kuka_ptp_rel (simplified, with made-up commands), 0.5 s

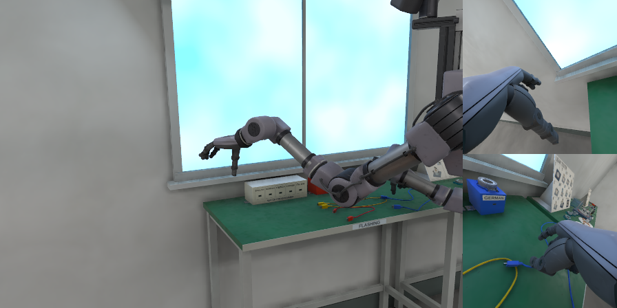R joints -7 11 120 -35 -107 90, 345 -439 38, 17 -13 -98, -14 -98 11, 16, tips 22 38 123, 26 102 125, 5 36 72, -11 33 67, -26 32 62. L joints 47 -13 78 -14 -65 3, 749 172 234, 40 0 -91, -91 0 -40, 96, tips 15 12 123, 26 -105 124, 5 -106 125, -16 -106 122, -40 -102 103. Torso joints 355. Base. Camera -129 1209 555, 61 -76 -21, -78 -62 -4

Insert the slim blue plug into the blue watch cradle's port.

R: GRIP(0.0)
R: SET_thumb({thumb_x 0.2, thumb_y 8.3, thumb_z -2.5})
R: SET_index({index_x -1.5, index_y -9.9, index_z 0.3})
